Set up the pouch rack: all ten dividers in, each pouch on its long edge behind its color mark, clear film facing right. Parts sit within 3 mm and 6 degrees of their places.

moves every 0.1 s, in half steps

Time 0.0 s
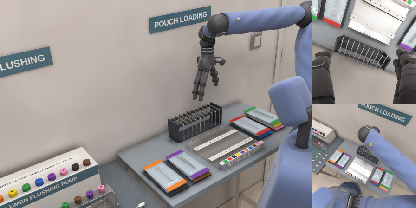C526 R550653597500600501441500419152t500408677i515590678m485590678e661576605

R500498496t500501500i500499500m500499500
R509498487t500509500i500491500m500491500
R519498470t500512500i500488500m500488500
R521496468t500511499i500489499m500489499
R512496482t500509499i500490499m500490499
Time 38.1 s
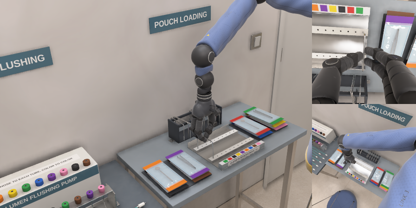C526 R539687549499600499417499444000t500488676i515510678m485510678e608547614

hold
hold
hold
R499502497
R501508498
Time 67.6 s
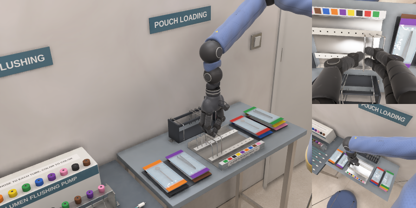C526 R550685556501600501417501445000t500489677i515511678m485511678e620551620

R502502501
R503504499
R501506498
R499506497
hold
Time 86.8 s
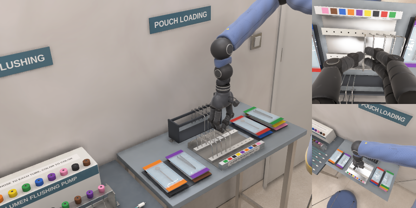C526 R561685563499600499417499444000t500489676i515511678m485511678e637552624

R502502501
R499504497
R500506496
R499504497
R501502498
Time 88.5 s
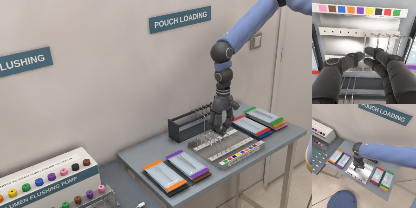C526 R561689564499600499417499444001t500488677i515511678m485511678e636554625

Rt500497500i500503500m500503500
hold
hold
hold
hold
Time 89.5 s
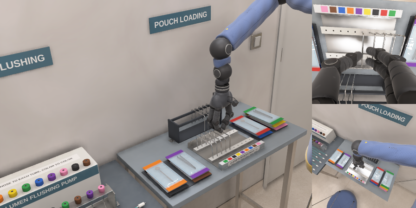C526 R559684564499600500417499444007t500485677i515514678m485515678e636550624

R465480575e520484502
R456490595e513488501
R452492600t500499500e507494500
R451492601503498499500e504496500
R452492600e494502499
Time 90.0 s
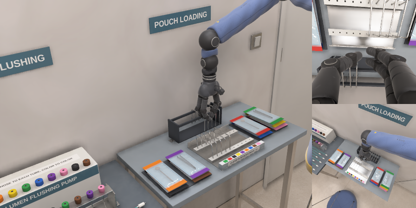C526 R548681589500600499417499444008t500484677i515514678m485515678e639547625

R455492592e488502497
R459492585e486498496
R471496564
R480494542
R492496518
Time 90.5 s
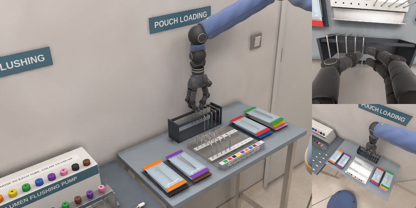C526 R539680609500600500417500444008t500484677i515514678m485515678e637547624

hold
R500498496
hold
hold
hold
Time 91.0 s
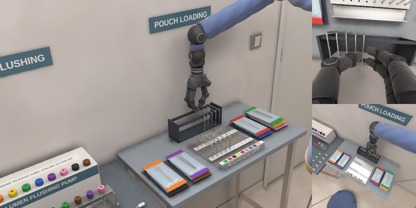C526 R539680609500600500417500444008t500484677i515514678m485515678e636547624

R501510498
R501522498
R501526498
R498520496500500500500
R495516492
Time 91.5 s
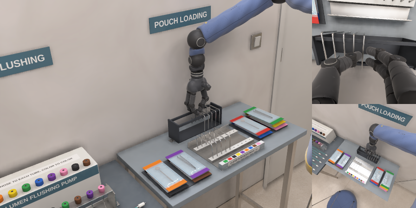C526 R539686609500600500417500444008t500484677i515514678m485515678e635550624

R492514490
R493508491
hold
hold
Rt500504500i500496500m500496500
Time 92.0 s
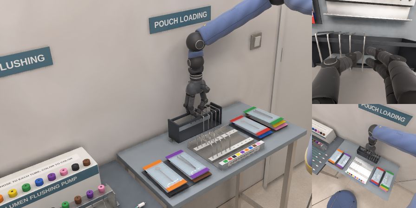C526 R538688609500600500417500444008t500484677i515514678m485515678e633551624

Rt500505500i500495500m500495500
Rt500505500
Ri500495500m500495500
Rt500503499i500498499m500498499
Rt500506497i500496498m500496498
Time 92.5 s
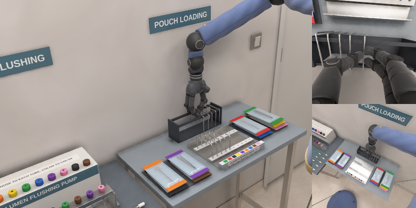C526 R538687609500600500417500444001t500487677i515511678m485511678e634551624

Rt500509496i500494497m500494497
Rt500509496
R499494497t500509496i500493497m500493497
R499476497e497488498
R500452496e505472499
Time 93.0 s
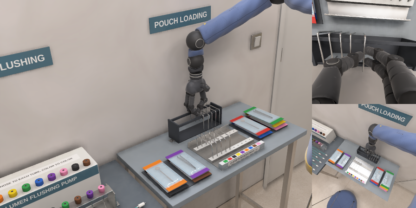C526 R537685609500600500417500444000t500489676i515510678m485511678e634550624

R500422496e508462498
R502402497e517454499
R506392490e518448497
R516406472e524456498
R537442445e531476502
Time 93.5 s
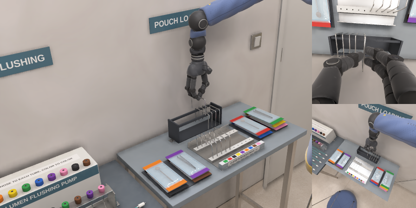C526 R540662605499600500417499444000t500489676i515510678m485510678e640537623

R555484419e529498506
R567514407e524516507
R562526407e515522506
R559542409e506530506
R555552412e501532505
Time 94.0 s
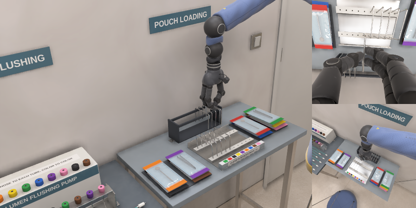C526 R556668582500600501417500444000t500489676i515510678m485510678e645539625

R552556417
R547554421
R536544435
R526540453
R514532473
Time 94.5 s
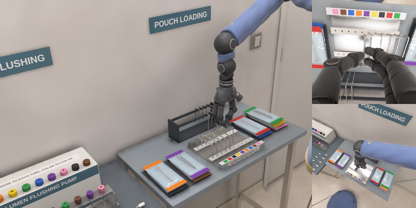C526 R565681566500600500417500444000t500489676i515510678m485510678e642548625

R505528484e491518499
R501516491
hold
hold
hold
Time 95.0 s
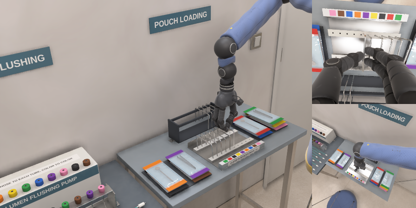C526 R565685565500600500417500444000t500489676i515510678m485510678e640550625

R500496500
R501498503
R502498504501500498500
R504498505
R502498504
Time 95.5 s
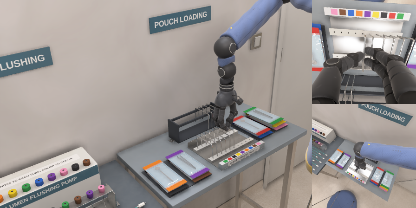C526 R566685566500600500417501444000t500489676i515510678m485510678e641550625

R502498504
R503500502
R502502501
R501506498
R499506497
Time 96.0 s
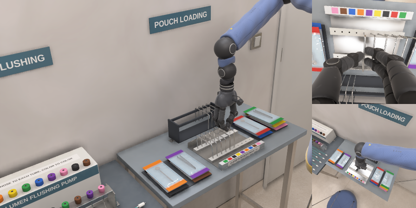C526 R566686567501600500417501444000t500489676i515510678m485510678e642551626

R499504497
R499500497
hold
hold
R501502498
R503508499
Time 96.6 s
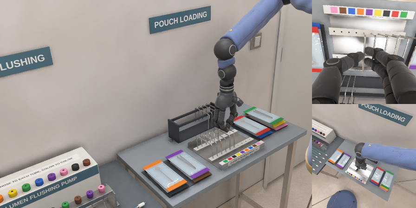C526 R566687567501600500417501444000t500489676i515510678m485510678e641552626

R503510499
R504506498t500506497i500495498m500495498
R502502497t500502499i500498499m500498499
Rt500499500i500501500m500501500
Rt500498500i500502500m500502500
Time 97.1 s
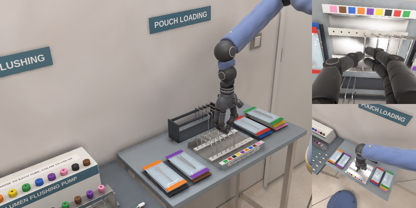C526 R566689568500600500417501444002t500487677i515511678m485511678e642553626

Rt500497500i500503500m500503500
hold
Rm500502500
hold
hold
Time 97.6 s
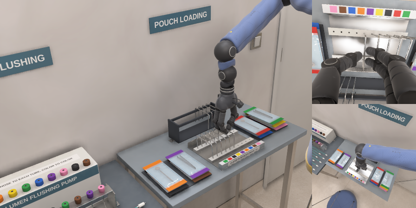C526 R566689568500600500417501444007t500484677i515513678m485514678e642553626

R497492493
R491482492m500501500
R490468497
R490460508
R480466542i500501500e516474500
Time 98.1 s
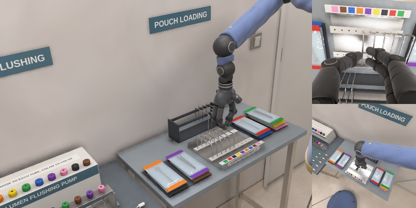C526 R564683569500600500417501444007t500484677i515514678m485514678e642550626

R463480574
R454490594
R452494600
R451494601e506494501
R452492597e494494499
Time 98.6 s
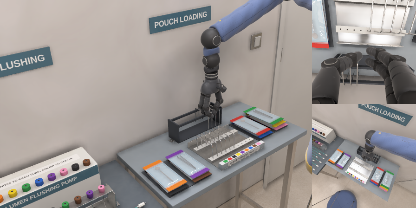C526 R552681595501600500417500444008t500484677i515515678m485514678e644547626

R454492594e488498497
R459494585502500501500e489502498
R469496563e488502497
R480494542
R490494517
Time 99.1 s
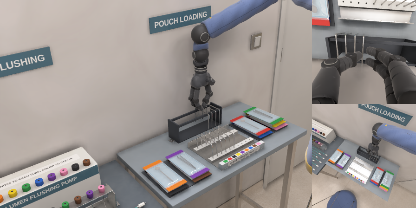C526 R544680613501600499417500444008t500484677i515515678m485514678e641546625

hold
R500496496
hold
R501500498
R501510498
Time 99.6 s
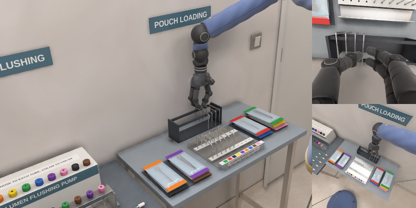C526 R544680613500600500417500444008t500484677i515515678m485514678e641546625

R502522497
R502524497
R499520497
R496516495
R492514490
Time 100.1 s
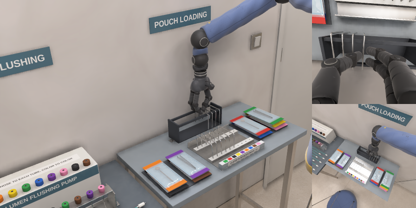C526 R544687613500600500417500444008t500484677i515515678m485514678e639550625

R493508491
hold
hold
Rt500504500i500496500m500497500
Rt500505500i500495500m500496500
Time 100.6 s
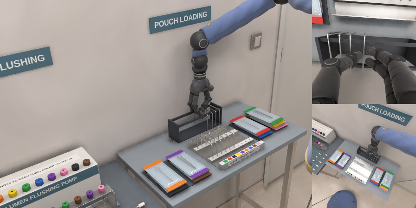C526 R543688612500600500417500444005t500486677i515513678m485513678e638551625

Rt500505500i500495500m500496500
Rt500501500i500495500m500495500
Rt500503499i500498499m500499500
Rt500506497i500496498m500497498
Rt500510495i500494497m500495497
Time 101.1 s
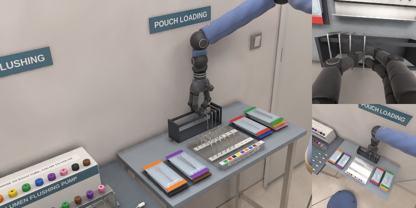C526 R543688612500600500417500444000t500488677i515511678m485511678e638551625

hold
R500494496i500493497m500493497
R500476496t500508497
R499452497e507476500
R501422498e514462499
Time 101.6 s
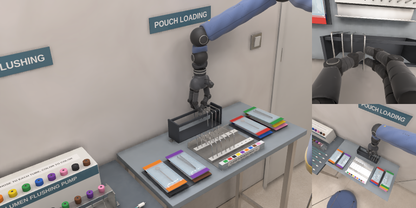C526 R543681612500600500417500444000t500489676i515510678m485511678e639548625

R503402495e522452499
R507396488500500500500e524450498
R515406474e529454498
R536442447e530478501
R557484420e532500505
